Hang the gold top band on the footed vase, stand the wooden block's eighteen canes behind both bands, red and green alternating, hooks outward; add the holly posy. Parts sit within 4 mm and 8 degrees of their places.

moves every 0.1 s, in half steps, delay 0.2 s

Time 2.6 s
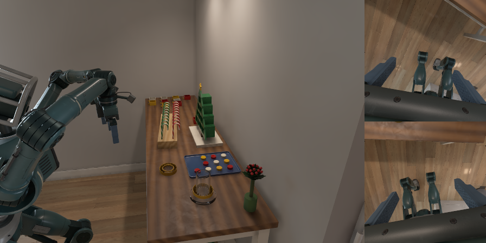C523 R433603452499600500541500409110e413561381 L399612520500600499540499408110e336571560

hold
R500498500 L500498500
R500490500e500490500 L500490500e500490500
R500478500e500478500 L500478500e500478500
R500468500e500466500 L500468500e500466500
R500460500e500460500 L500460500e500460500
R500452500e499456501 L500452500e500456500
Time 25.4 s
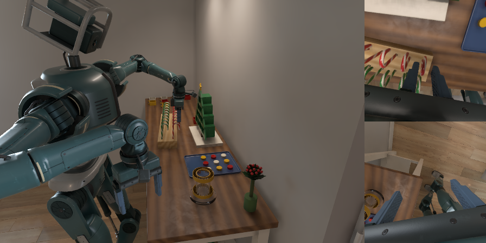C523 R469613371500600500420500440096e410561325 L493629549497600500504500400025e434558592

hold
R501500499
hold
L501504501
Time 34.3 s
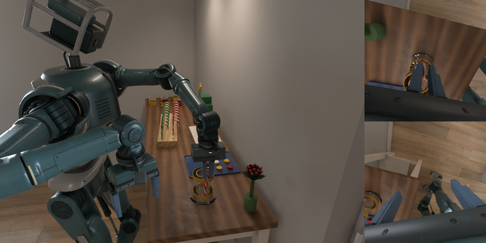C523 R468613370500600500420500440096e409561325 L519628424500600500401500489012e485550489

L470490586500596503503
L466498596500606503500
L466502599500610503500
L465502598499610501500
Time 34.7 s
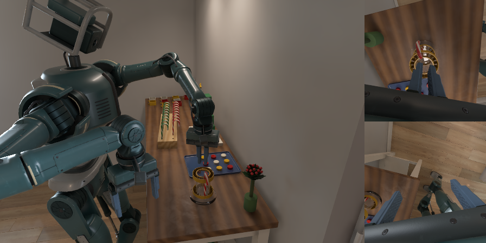C523 R468613370500600500420500440096e409561325 L514623440499600500411500545015e489543509

L465502598499610501500
L465502598501610501500
L465502598501610501500
L465502598500610503503
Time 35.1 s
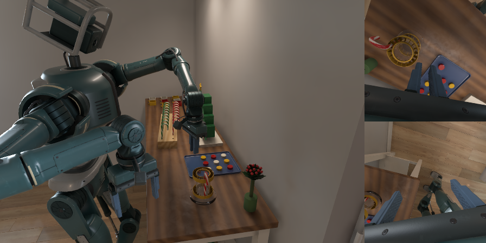C523 R468613370500600500420500440096e409561325 L508623460499600499469501595015e487542531

L466502599500610503500e466502596
L466502599499610501500e459502592
L466502596499610501500
L466502596499610501500
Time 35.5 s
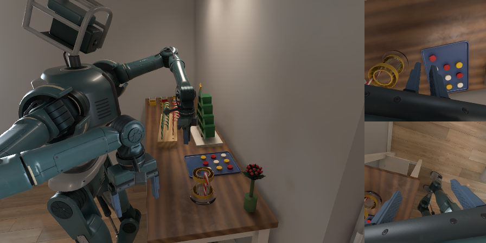C523 R468613370500600500420500440096e409561325 L501623481498600500546501589018e481543552

L465502598500610503500
L465502598500610503500
L466502596499610501503e421514579
L468502598499612501500e412516576
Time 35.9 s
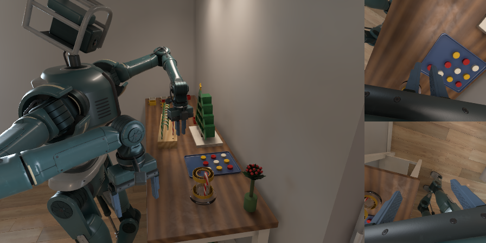C523 R468613370500600500420500440096e409561325 L494624501498600500595502530018e468546571

L468502598499612501504e405524569
L466502596499608501500e400532564
L466502593499606501500
L468500592499606501500
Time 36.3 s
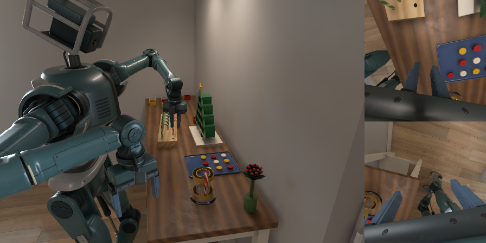C523 R468613370500600500420500440096e409561325 L487624522498600500589502454022e448551586

L469502591499604501500
L473508581499592501500
L477514568499576501500
L486516542501550501500
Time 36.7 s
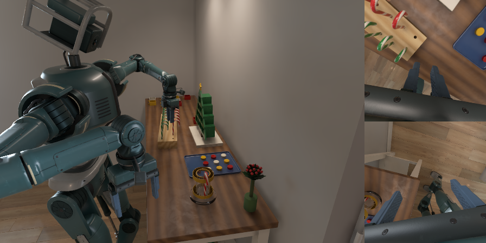C523 R468613370500600500420500440096e409561325 L480625541498600499534500406022e426560594

L493516521501524501500
L499512507501508501500
L500504503500502500500
L500500500
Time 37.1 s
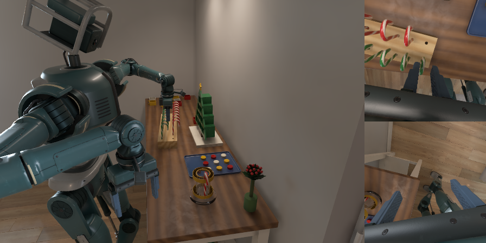C523 R468613370500600500420500440096e409561325 L478628549497600500505500400022e420563594

hold
hold
L501506499
L500512500
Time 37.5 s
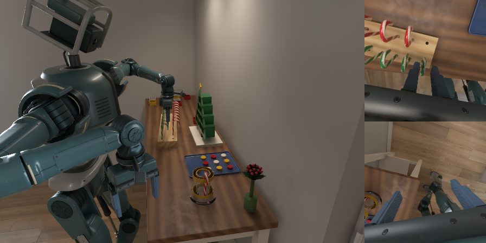C523 R468613370500600500420500440096e409561325 L478628549497600500504500400022e420563594

L500524500
L501532501
L501538501
L499540501499500501500
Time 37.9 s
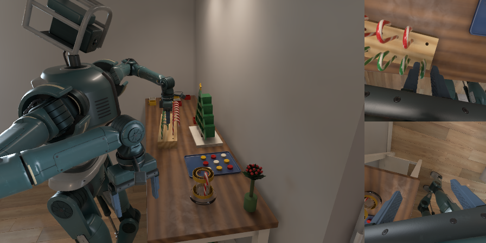C523 R468613370500600500420500440096e409561325 L478633549497600500504500400022e421563594

L500532500
L500520500500500500485
L500510500
hold
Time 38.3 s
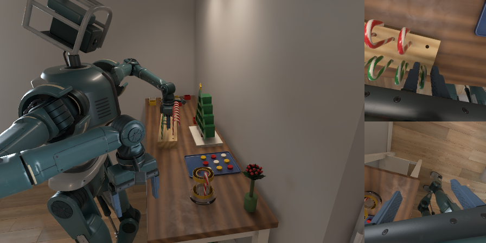C523 R468613370500600500420500440096e409561325 L478639549496600499504500400017e423563594

hold
hold
L500492500
L500482500
L500458500
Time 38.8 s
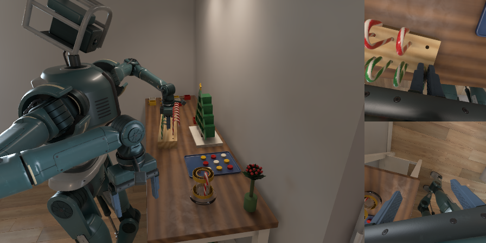C523 R468613370500600500420500440096e409561325 L478639549497600499504500400008e423563594

L501432499
L503402494
L501384490
L501374482500498500500
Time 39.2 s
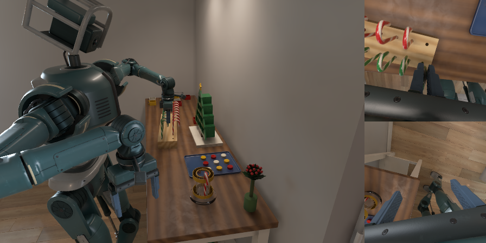C523 R468613370500600500420500440096e409561325 L478626549497600499504499400008e420563594

L503374475500494500500
L510396459501476501500
L515424442501452501500
L523458421503426500500
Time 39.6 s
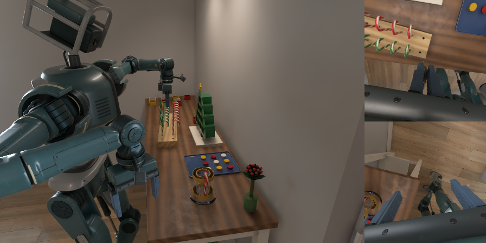C523 R468613370500600500420500440096e409561325 L479601543497600499511500401008e425559594

L528482407503406500500
L530498400503394500500e593446460
L532500400501388499500e590444449
L532500397503388497500e589442439
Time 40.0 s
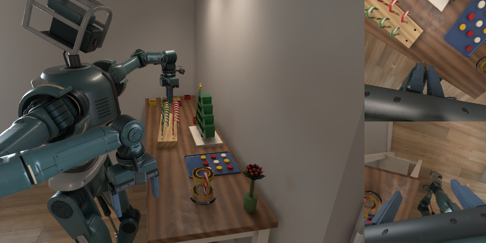C523 R468613370500600500420500440096e409561325 L484595525497600500567502426008e444548587

L532500397501390499500e588450429
L532502397501390499500e581452422
L532502397501388499500e573454415
L531500398500388497500e564456411
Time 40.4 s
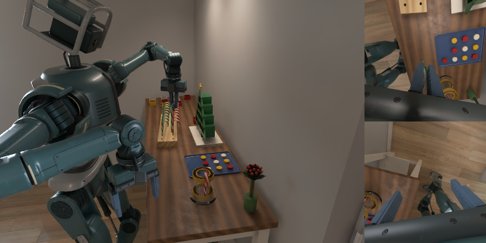C523 R468613370500600500420500440096e409561325 L490595504497600500600503495008e462537573

L532500397500388497500e556460407
L532500397500390497500e549464402
L534500398501390499500e542468398
L532500400501388499500e534470395
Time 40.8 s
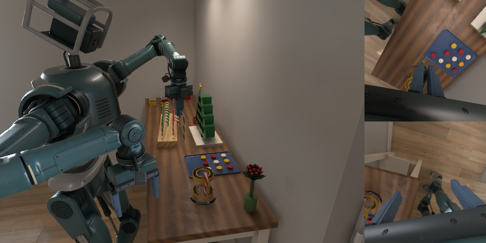C523 R468613370500600500420500440096e409561325 L496595482498600500574502568008e474529553

L531500398501388499500e527474394
L531500398500390497500e518478391
L532500400500390497500
L532500400500390497500
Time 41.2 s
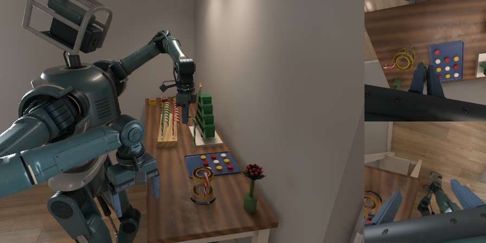C523 R468613370500600500420500440096e409561325 L502595461498600500503500600008e480523531

L531500398501390499500
L530500400501390499500
L531500401500390497500
L528504412500404497500
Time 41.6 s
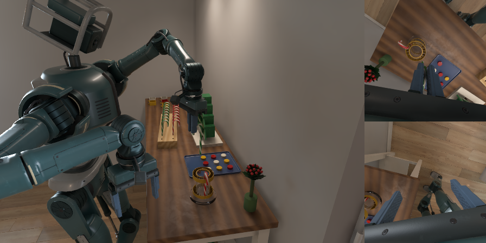C523 R468613370500600500420500440096e409561325 L509596440498600500431499573008e480523507

L521510428500422497500
L514514455500448497500
L508514477499474499500
L503510494499490499500
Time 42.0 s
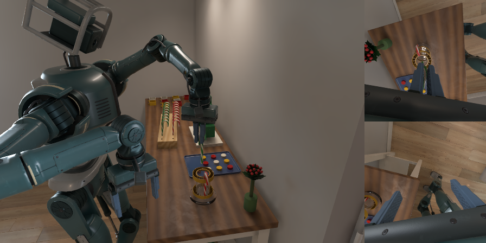C523 R468613370500600500420500440096e409561325 L513597424500600500403500524008e478528489

hold
hold
L501504501
L501514501
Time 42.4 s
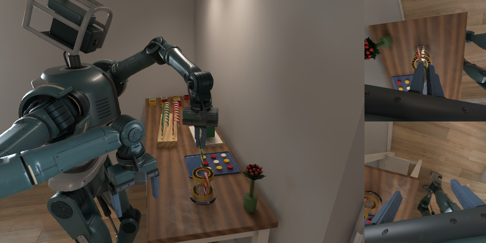C523 R468613370500600500420500440096e409561325 L513598424500600500402500520008e478528489

L500528503
L499540501
L499552501e520536506
L500560500e521544507
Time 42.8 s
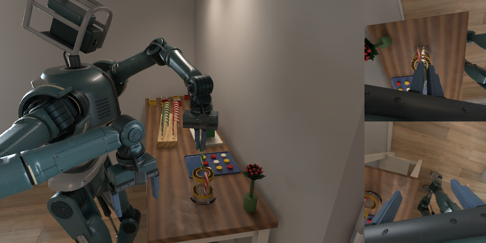C523 R468613370500600500420500440096e409561325 L513604424500600500402500520008e479530489

L501562501
L501564501
L497568500e516546499
L500572500e516554499
